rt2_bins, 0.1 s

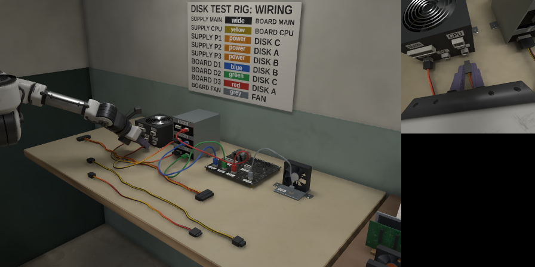R 787 181 29, 71 5 -70, 6 -100 0, 16. Base. Camera 29 -907 549, 66 67 -34, 71 -70 0

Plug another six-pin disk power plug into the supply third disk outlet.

0 132 128 128 127 129 128 255 128 128 128
